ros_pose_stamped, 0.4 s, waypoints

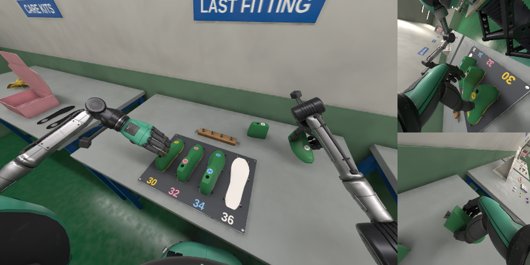R 570 -329 937, 20 3 -98, 15 -99 0, 51, tips 16 11 125, 22 76 126, 4 79 125, -13 80 122, -27 73 109. L 390 234 970, 27 -35 -90, 40 89 -22, 70, tips 15 -4 125, 21 -89 126, 4 -89 125, -13 -90 122, -27 -91 108. Base. Camera 116 16 1355, 70 15 -69, 19 -98 -1
right_pose: {position: {x: 0.5695, y: -0.3286, z: 0.9373}, orientation: {x: -0.992, y: -0.073, z: -0.101, w: 0.007}}
right_gripper: {position: 0.0508}
right_thumb: {thumb_x: 0.0162, thumb_y: 0.0115, thumb_z: 0.1246}
right_index: {index_x: 0.0215, index_y: 0.0760, index_z: 0.1256}
right_middle: {middle_x: 0.0038, middle_y: 0.0787, middle_z: 0.1254}
right_ring: {ring_x: -0.0125, ring_y: 0.0800, ring_z: 0.1215}
right_little: {little_x: -0.0274, little_y: 0.0732, little_z: 0.1094}
left_pose: {position: {x: 0.3897, y: 0.2340, z: 0.9701}, orientation: {x: 0.184, y: 0.957, z: -0.148, w: 0.171}}
left_gripper: {position: 0.0703}
left_thumb: {thumb_x: 0.0153, thumb_y: -0.0038, thumb_z: 0.1247}
left_index: {index_x: 0.0213, index_y: -0.0891, index_z: 0.1256}
left_middle: {middle_x: 0.0040, middle_y: -0.0891, middle_z: 0.1253}
left_ring: {ring_x: -0.0125, ring_y: -0.0896, ring_z: 0.1219}
left_little: {little_x: -0.0275, little_y: -0.0914, little_z: 0.1084}
base: {forward: 0.0000, left: 0.0000, turn_left: 0.000}

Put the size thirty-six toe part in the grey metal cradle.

right_pose: {position: {x: 0.5341, y: -0.2782, z: 0.9377}, orientation: {x: -0.932, y: -0.349, z: -0.091, w: 0.034}}
right_gripper: {position: 0.0362}
right_thumb: {thumb_x: 0.0176, thumb_y: 0.0429, thumb_z: 0.1178}
right_index: {index_x: 0.0209, index_y: 0.0551, index_z: 0.1208}
right_middle: {middle_x: 0.0039, middle_y: 0.0692, middle_z: 0.1232}
right_ring: {ring_x: -0.0124, ring_y: 0.0773, ring_z: 0.1207}
right_little: {little_x: -0.0273, little_y: 0.0735, little_z: 0.1094}
left_pose: {position: {x: 0.3896, y: 0.2342, z: 0.9701}, orientation: {x: 0.187, y: 0.956, z: -0.154, w: 0.169}}
left_gripper: {position: 0.0698}
left_thumb: {thumb_x: 0.0153, thumb_y: -0.0039, thumb_z: 0.1247}
left_index: {index_x: 0.0213, index_y: -0.0893, index_z: 0.1256}
left_middle: {middle_x: 0.0040, middle_y: -0.0893, middle_z: 0.1253}
left_ring: {ring_x: -0.0125, ring_y: -0.0898, ring_z: 0.1219}
left_little: {little_x: -0.0274, little_y: -0.0914, little_z: 0.1083}
base: {forward: 0.0000, left: 0.0000, turn_left: 0.001}
